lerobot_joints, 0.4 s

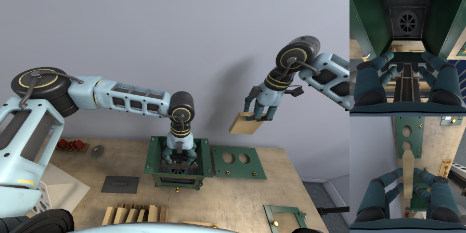R joints 86 61 -72 108 -88 104 47, 452 -268 433, 0 0 -100, -100 0 0, 14, tips 19 -14 131, 19 16 131, -19 15 130, -19 -14 130. L joints 95 20 -100 112 -77 80 0, 315 -2 336, -20 0 -98, 0 -100 0, 54, tips 18 35 131, 19 -35 131, -19 -32 132, -19 31 132. Torso joints 852. Base. Camera 131 3 788, 64 4 -77, 6 -100 0
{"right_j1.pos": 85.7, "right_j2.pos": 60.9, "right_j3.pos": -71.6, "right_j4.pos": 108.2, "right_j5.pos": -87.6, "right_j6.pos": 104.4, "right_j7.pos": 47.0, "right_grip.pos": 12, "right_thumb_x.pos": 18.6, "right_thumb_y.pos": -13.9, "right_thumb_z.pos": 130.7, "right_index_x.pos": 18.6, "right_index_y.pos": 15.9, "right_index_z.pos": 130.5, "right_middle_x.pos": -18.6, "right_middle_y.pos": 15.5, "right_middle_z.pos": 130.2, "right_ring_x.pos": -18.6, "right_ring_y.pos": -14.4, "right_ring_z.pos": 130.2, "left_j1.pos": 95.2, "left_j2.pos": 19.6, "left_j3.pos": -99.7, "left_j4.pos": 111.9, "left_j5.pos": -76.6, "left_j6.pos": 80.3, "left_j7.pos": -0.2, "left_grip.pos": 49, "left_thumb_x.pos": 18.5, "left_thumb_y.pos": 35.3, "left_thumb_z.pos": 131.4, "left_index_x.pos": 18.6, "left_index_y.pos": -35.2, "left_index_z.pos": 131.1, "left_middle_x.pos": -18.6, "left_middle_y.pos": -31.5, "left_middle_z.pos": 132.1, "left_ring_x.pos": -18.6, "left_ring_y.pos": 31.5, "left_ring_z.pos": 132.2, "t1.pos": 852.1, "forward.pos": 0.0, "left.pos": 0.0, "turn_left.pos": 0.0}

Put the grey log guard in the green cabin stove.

{"right_j1.pos": 85.7, "right_j2.pos": 61.0, "right_j3.pos": -71.5, "right_j4.pos": 108.2, "right_j5.pos": -87.5, "right_j6.pos": 104.5, "right_j7.pos": 47.1, "right_grip.pos": 0, "right_thumb_x.pos": 18.6, "right_thumb_y.pos": 4.1, "right_thumb_z.pos": 122.7, "right_index_x.pos": 18.6, "right_index_y.pos": -13.1, "right_index_z.pos": 115.5, "right_middle_x.pos": -18.6, "right_middle_y.pos": -12.5, "right_middle_z.pos": 115.2, "right_ring_x.pos": -18.6, "right_ring_y.pos": 13.6, "right_ring_z.pos": 114.3, "left_j1.pos": 85.9, "left_j2.pos": 19.4, "left_j3.pos": -108.0, "left_j4.pos": 110.1, "left_j5.pos": -88.7, "left_j6.pos": 70.2, "left_j7.pos": -1.1, "left_grip.pos": 49, "left_thumb_x.pos": 18.4, "left_thumb_y.pos": 35.5, "left_thumb_z.pos": 131.4, "left_index_x.pos": 18.6, "left_index_y.pos": -36.0, "left_index_z.pos": 131.0, "left_middle_x.pos": -18.6, "left_middle_y.pos": -14.9, "left_middle_z.pos": 128.9, "left_ring_x.pos": -18.6, "left_ring_y.pos": 14.9, "left_ring_z.pos": 129.0, "t1.pos": 852.2, "forward.pos": 0.0, "left.pos": 0.0, "turn_left.pos": 0.0}
